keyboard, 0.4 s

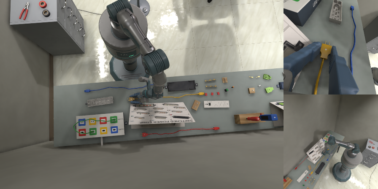R -71 1288 164, -77 64 -7, -9 1 100, 28. Base. Camera 1307, 1 99 14, 100 -1 0

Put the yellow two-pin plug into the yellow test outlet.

> a11 r64 s2 k2 e1 l1 x9
